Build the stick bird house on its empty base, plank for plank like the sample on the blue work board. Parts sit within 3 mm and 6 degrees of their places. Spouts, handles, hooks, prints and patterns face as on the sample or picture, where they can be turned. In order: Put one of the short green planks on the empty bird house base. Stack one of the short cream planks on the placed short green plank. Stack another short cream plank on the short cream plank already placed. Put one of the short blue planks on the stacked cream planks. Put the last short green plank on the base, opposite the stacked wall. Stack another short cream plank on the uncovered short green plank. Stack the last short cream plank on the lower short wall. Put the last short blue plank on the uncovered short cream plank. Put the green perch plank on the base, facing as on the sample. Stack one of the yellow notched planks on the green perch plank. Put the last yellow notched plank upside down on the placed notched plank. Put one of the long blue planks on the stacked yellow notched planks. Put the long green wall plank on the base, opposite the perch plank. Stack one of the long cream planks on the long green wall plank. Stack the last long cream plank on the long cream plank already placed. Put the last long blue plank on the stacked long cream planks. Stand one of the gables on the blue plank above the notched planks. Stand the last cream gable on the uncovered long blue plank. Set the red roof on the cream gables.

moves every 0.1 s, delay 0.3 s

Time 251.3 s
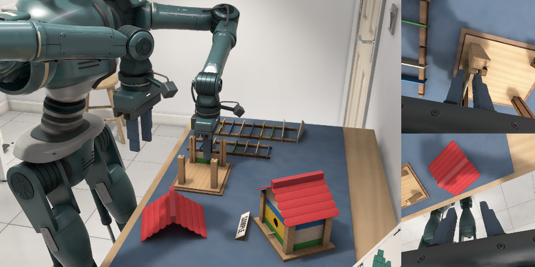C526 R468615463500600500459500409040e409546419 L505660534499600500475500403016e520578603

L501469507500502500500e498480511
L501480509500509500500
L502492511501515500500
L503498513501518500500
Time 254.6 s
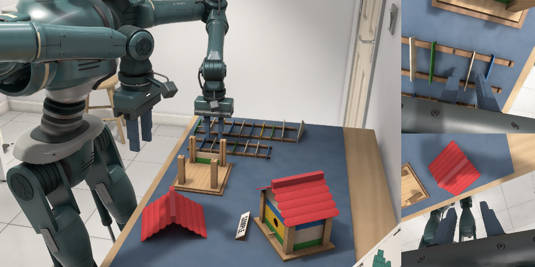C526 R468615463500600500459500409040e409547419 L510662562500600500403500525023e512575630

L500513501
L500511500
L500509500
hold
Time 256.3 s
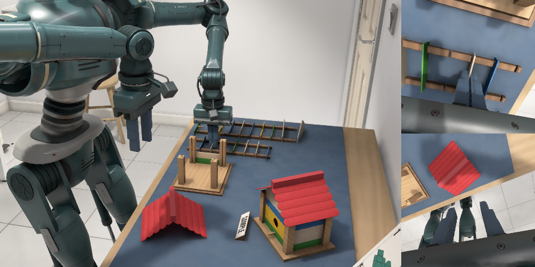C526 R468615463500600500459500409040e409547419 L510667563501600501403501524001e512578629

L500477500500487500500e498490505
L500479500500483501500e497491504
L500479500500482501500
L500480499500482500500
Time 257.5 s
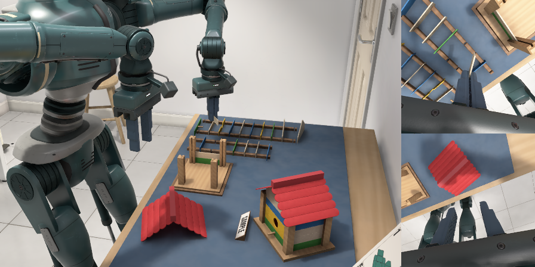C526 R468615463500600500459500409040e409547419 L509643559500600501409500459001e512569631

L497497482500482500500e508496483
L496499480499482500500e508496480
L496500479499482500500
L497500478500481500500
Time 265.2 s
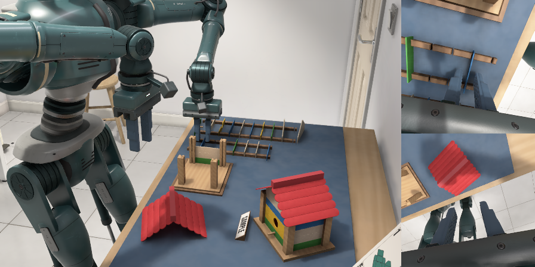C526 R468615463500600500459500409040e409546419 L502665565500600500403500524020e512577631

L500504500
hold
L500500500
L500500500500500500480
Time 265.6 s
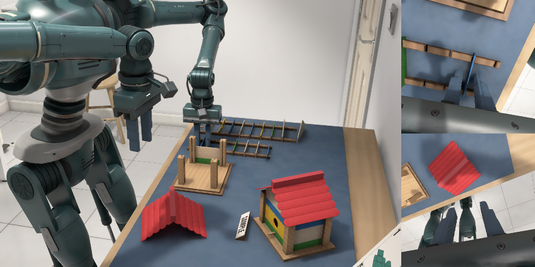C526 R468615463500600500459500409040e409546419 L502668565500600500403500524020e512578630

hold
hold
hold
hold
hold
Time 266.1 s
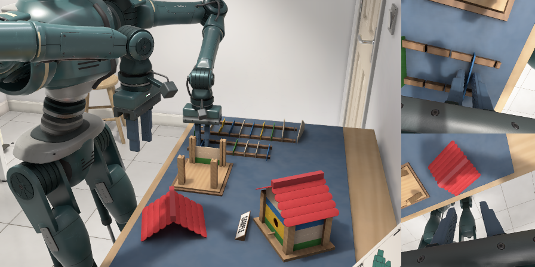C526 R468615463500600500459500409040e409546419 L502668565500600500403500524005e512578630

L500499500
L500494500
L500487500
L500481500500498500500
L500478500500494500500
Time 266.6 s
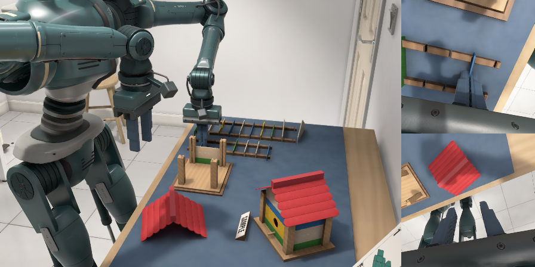C526 R468615463500600500459500409040e409546419 L502668565500600500403500524001e512578631

L500477501500489500500e498489505
L500477500500484500500
L500478500500482500500
L500479499500482500500
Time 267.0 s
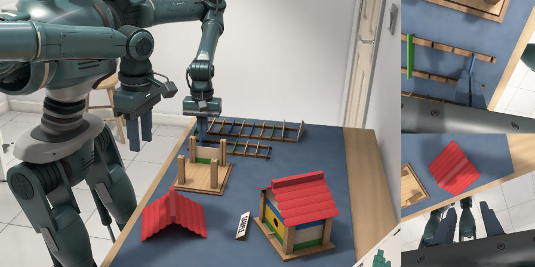C526 R468615463500600500459500409040e409546419 L502660565500600500402500518001e510574633

L500481498500482500500
L500482496500482500500
L501484494500482500500
L501486492501482500500
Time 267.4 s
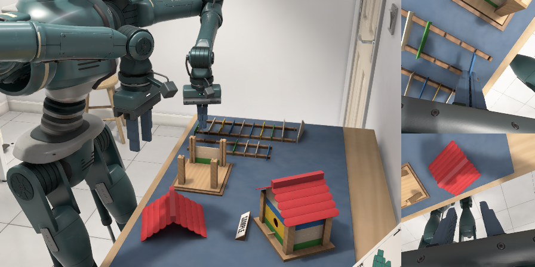C526 R468615463500600500459500409040e409546419 L502650565500600500400500492001e509571635

L501489489500482500500e506492488
L501491487500481500500
L502492485500481501500
L502494484500482501500
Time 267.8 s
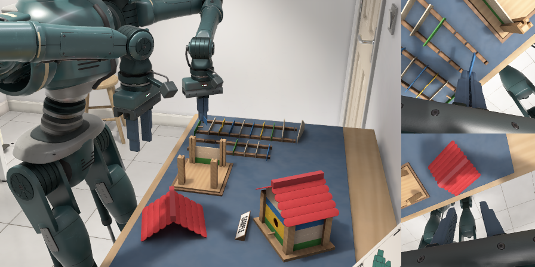C526 R468615463500600500459500409040e409547419 L502644562500600501406501466001e511568632

L502497481500482500500
L502499479499482500500
L502500478499482500500
L502500478500482500500
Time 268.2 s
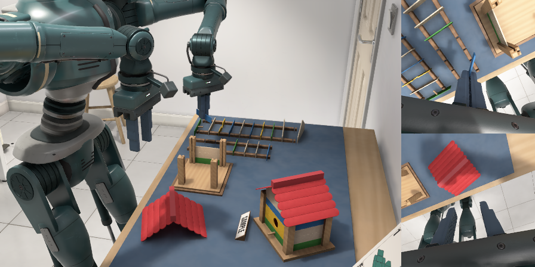C526 R468615463500600500459500409040e409547419 L503641555499600501419500441001e514567625

L503500478500482500500
L503500478500482500500
L502500478499482500500e505497477
L502500479499482500500e504496478
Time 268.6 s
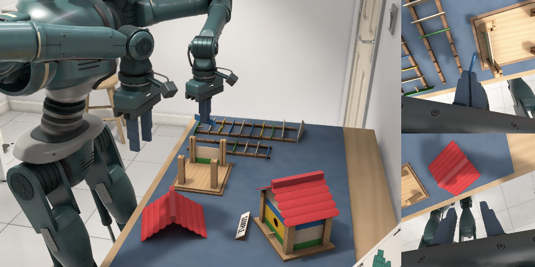C526 R468615463500600500459500409040e409547419 L503641546499600501438500422001e518567616

L502503482500482500500e504501483
L502507487500483500500
L501510493500488500500
L500509498500494500500
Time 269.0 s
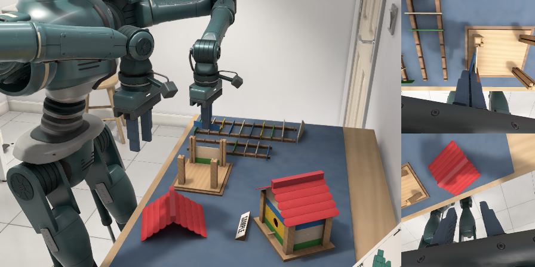C526 R468615463500600500459500409040e409546419 L504641536499600500461500408001e519567607

L500505500
hold
hold
L500500500
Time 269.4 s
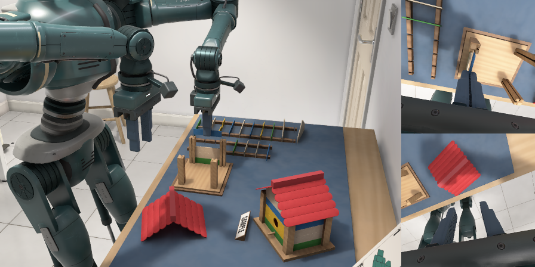C526 R468615463500600500459500409040e409546419 L505644534499600501476500403001e520569604

hold
L500503500
L500505499
L500507499
L500508500499500500500
L500512500
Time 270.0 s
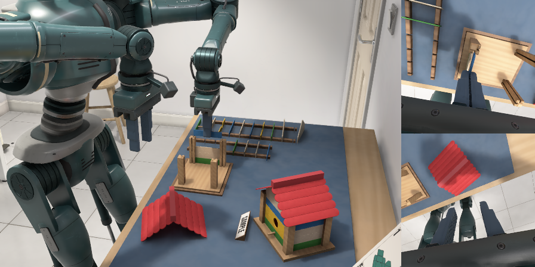C526 R468615463500600500459500409040e409546419 L505645534499600501475500403001e520570604

L501516500
L500514500
L500509500
L500504500
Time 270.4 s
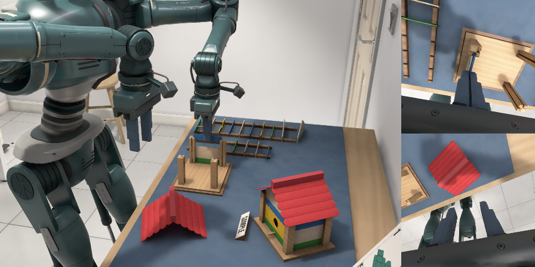C526 R468615463500600500459500409040e409546419 L505649534499600500475500403001e520573604

hold
hold
hold
L500500500500500500515
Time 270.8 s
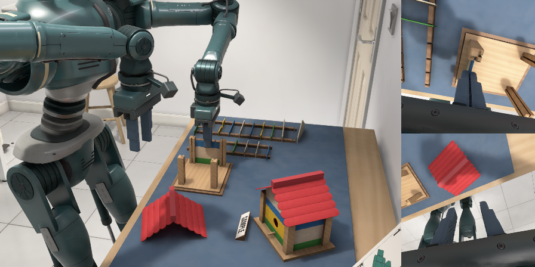C526 R468615463500600500459500409040e409546419 L505653534499600500475499403001e520574603

hold
hold
hold
L500496500
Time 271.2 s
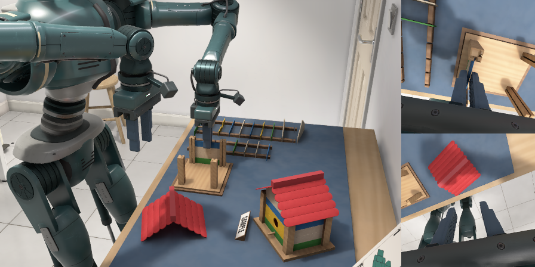C526 R468615463500600500459500409040e409546419 L505653534499600500475499403016e520574603

L500489500
L502480502500500500511
L504473504
L505476506501505500500
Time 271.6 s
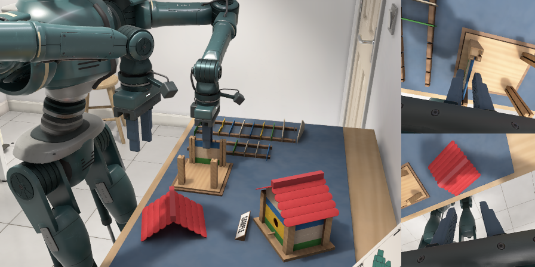C526 R468615463500600500459500409040e409546419 L505651534499600500475500403016e520573604

L507486508500512500500
L509495510500517500500
L511500512500518500500e497496512
L512502513501519500500
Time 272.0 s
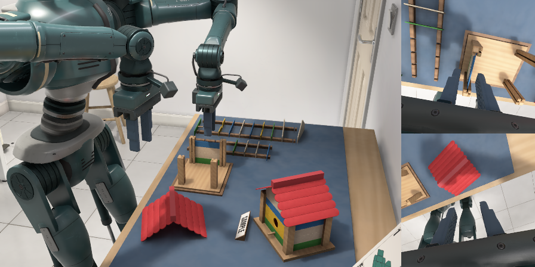C526 R468615463500600500459500409040e409546419 L507642536499600500468500405027e519569608

L512503513500519500500
L512503514500518499500
L513504514500518499500
L513504514500519500500
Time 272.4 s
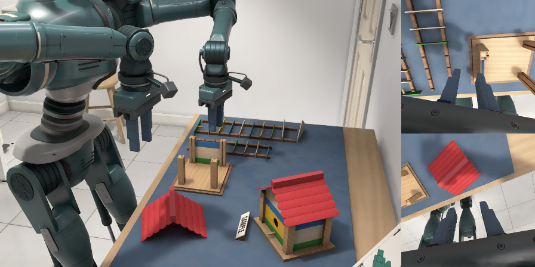C526 R468615463500600500459500409040e409547419 L512642541499600500443499418027e518568613

L513503514501519500500
L512503514501518500500
L513503513500519500500
L512504513500519500500
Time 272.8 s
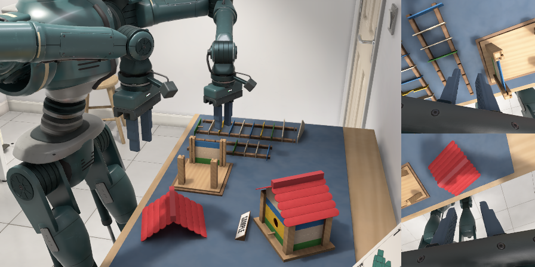C526 R468615463500600500459500409040e409547419 L517644547500600500423500437027e516569619

L511506512500518500500
L510507511500518500500
L509508509500519499500
L507510508500519499500e498500504
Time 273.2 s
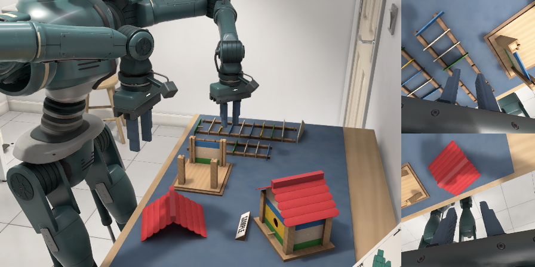C526 R468615463500600500459500409040e409547419 L523646553500600500408500460027e515570624

L506512507500518500500
L505512505500518500500
L503514504500519500500
L503516502500519500500
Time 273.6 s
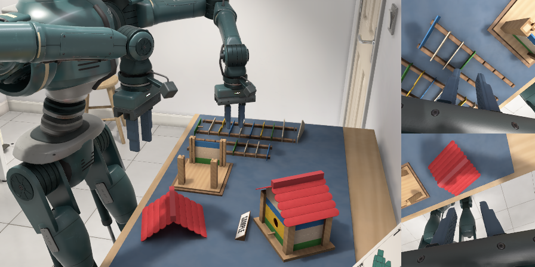C526 R468615463500600500459500409040e409547419 L526650556500600500401500487027e514571626

L502518501500518500500
L500518500500515500500
L500516500500510500500
L500511500500506500500
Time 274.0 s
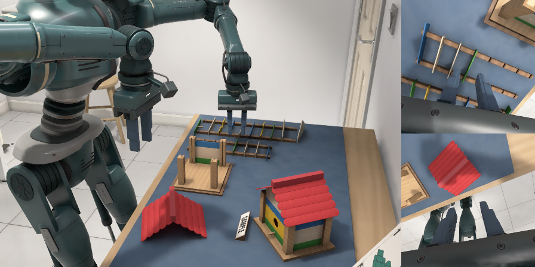C526 R468615463500600500459500409040e409547419 L527657558500600500401500514027e514574626

L500505500
hold
hold
L499504502500499500493
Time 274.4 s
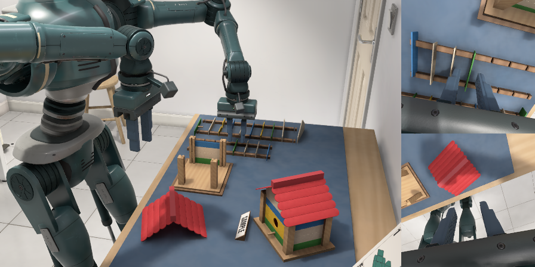C526 R468615463500600500459500409040e409547419 L527661558500600500403500525027e515576625

L498509503
L498513503501499500500
L499513502
L500512500
L500509500
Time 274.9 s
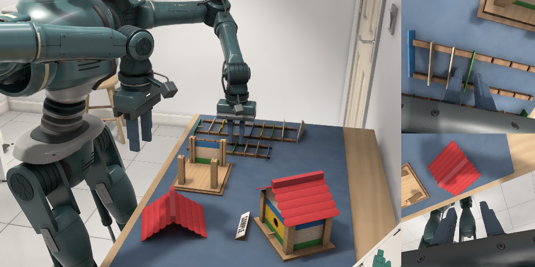C526 R468615463500600500459500409040e409547419 L527664559500600500403500524020e514577625

hold
L500501500
L500500500500500500480
hold
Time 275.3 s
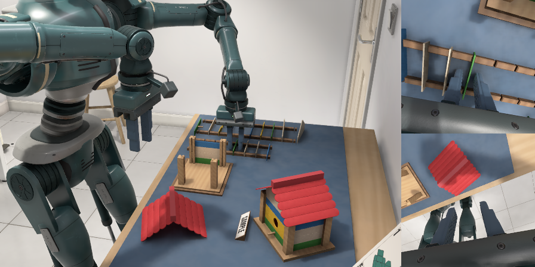C526 R468615463500600500459500409040e409547419 L526668559500600501403500523020e515579624

hold
hold
L500499500
L500494500
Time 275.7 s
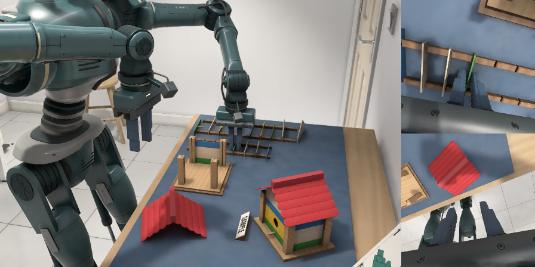C526 R468615463500600500459500409040e409547419 L526668559500600501403500524002e515579624

L500487500
L500479500500498500500e498489506
L500474500500494500500e498485507
L500470500500489500500
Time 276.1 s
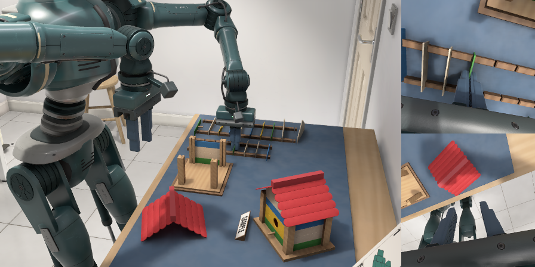C526 R468615463500600500459500409040e409547419 L526667559500600501403500524001e515578625

L499468500500484500500
L499467498500482500500
L497471495500482500500
L495476490500482500500
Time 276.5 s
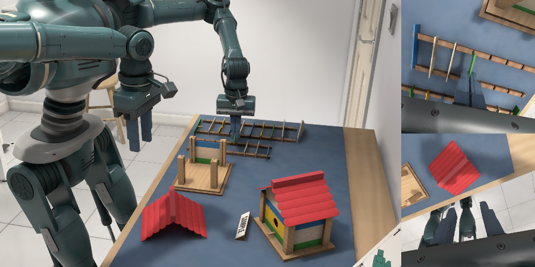C526 R468615463500600500459500409040e409547419 L526655559500600500401500512001e513572627

L492481486500481500500
L490486481500481500500
L488491478500482500500e508494479
L486496473500482500500e509493476
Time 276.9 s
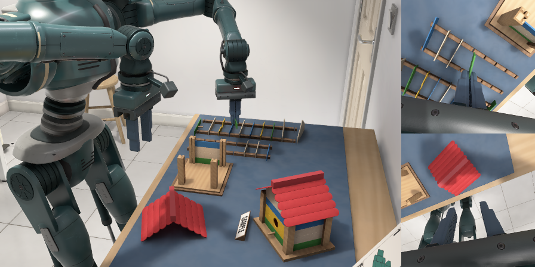C526 R468615463500600500459500409040e409547419 L525643556500600500401500485001e514568626

L485499470499482500500
L484500469499481500500
L484500469499481500500
L483501469500481500500
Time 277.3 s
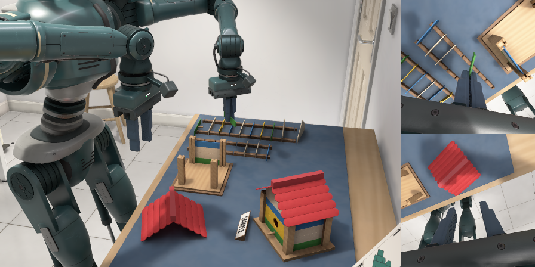C526 R468615463500600500459500409040e409547419 L519640546500600501409500458001e517566616

L484500469500482500500
L483500469499482500500
L484500470499481500500
L484500469499481500500
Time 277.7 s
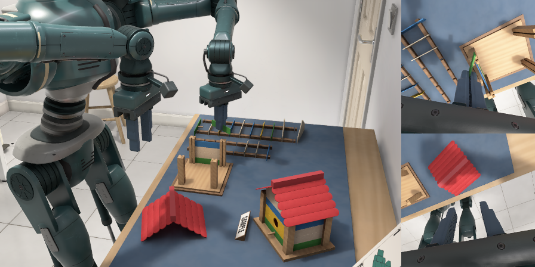C526 R468615463500600500459500409040e409547419 L512640532500600501424501435001e520567602

L484500469500481500500e499497467
L483500469500481500500
L484500470499482500500
L486503473499483500500
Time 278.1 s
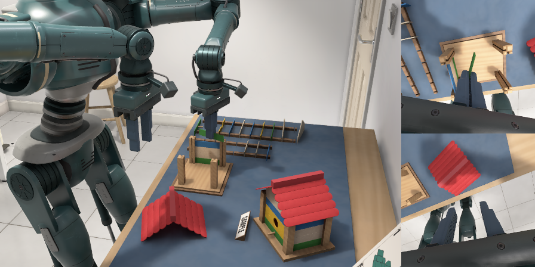C526 R468615463500600500459500409040e409547419 L505640519500600500445500417001e520567588

L489507479500484500500
L494510488500489500500
L498510496499494500500
hold
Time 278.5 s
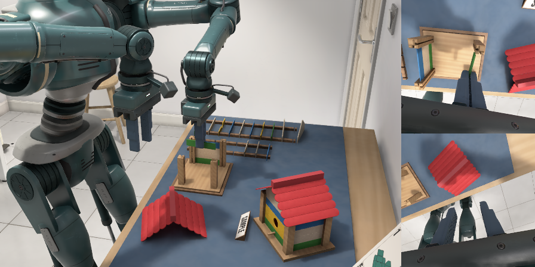C526 R468615463500600500459500409040e409547419 L498641507500600500468500405001e518568576

L500502501500500500500
L500500500
hold
hold
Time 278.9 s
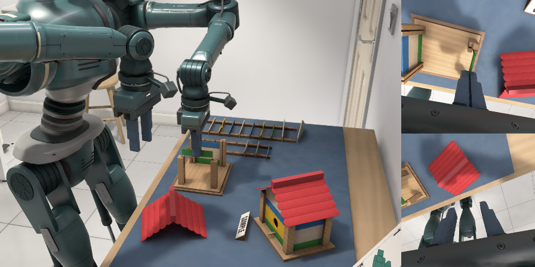C526 R468615463500600500459500409040e409547419 L497644505500600500476500403001e518569575

L501501501500501501500
hold
L501501501500501501500
hold
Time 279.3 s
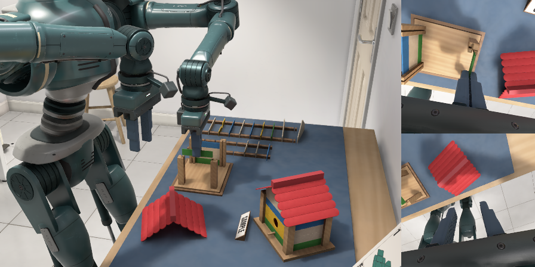C526 R468615463500600500459500409040e409547419 L498644505500600500476500403001e518570575

hold
hold
L499503500
L499505500501499500500
L499506500
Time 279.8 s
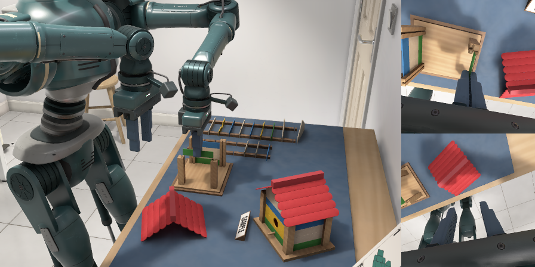C526 R468615463500600500459500409040e409547419 L498645506499600500475500403001e518570575

L500507500
L500512500
L500517500
L500520500
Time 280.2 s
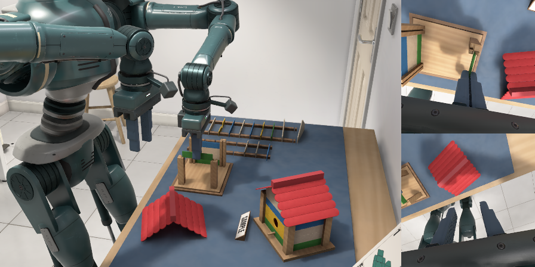C526 R468615463500600500459500409040e409547419 L497647506499600501476501403001e518571574

L501521500
L500521500
L500521500
L500521500
